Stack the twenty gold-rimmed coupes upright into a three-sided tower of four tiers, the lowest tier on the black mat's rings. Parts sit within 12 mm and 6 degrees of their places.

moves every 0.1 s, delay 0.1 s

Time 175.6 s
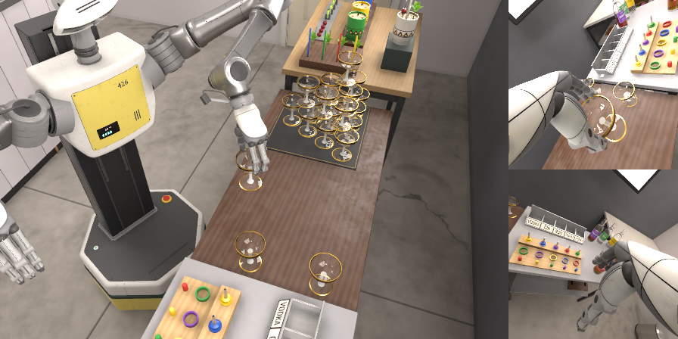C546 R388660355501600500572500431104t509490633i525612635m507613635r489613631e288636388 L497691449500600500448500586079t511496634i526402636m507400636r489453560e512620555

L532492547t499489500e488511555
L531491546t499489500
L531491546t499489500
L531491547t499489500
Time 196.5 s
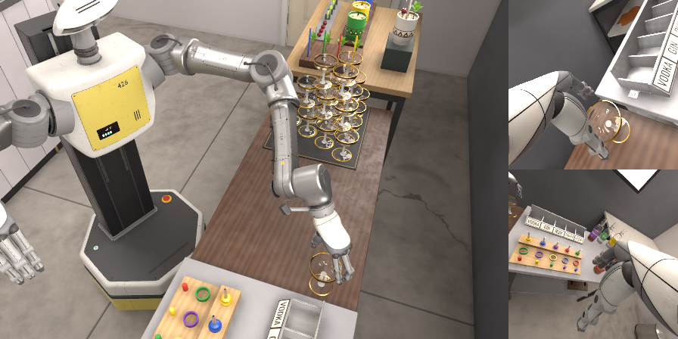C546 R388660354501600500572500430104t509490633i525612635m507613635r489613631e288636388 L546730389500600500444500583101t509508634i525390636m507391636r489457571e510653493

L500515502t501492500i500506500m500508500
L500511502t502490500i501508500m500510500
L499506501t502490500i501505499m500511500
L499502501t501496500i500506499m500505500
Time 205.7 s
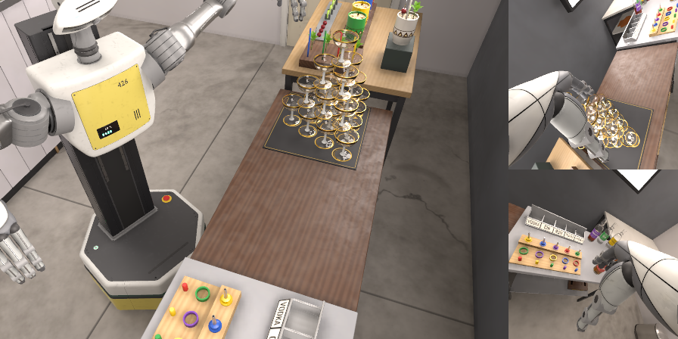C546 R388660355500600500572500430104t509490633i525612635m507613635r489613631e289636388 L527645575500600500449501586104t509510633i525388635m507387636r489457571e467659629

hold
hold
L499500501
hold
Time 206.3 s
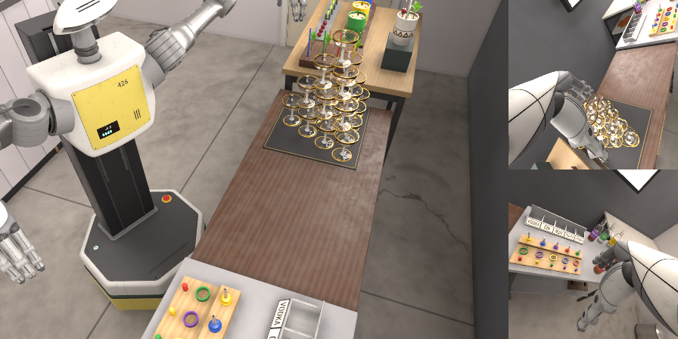C546 R388660355500600500572500430104t509490633i525612635m507613635r489613631e289636388 L527645576500600500449501586104t509510633i525388635m507387636r489457571e467659629

hold
hold
hold
hold
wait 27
done
